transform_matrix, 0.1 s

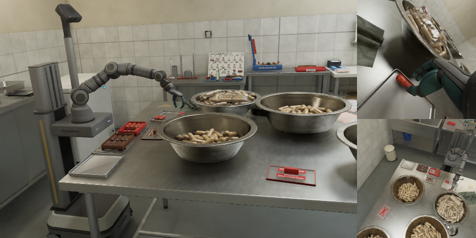R 668 110 927, 0 -1 -100, 99 -15 0, 25, tips 13 21 105, 18 58 106, 3 58 105. Base. Camera 1143 -1673 1433, -25 92 -30, 97 24 -6
matrix: 0.147 0.989 0.002 0.668 0.989 -0.147 -0.006 0.110 -0.005 0.003 -1.000 0.927; gripper: 0.025; thumb: 0.013 0.021 0.105; index: 0.018 0.058 0.106; middle: 0.003 0.058 0.105
base: 0.000 0.000 0.000

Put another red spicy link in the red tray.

matrix: 0.146 0.989 0.004 0.669 0.989 -0.146 -0.004 0.110 -0.003 0.004 -1.000 0.926; index: 0.018 0.059 0.106
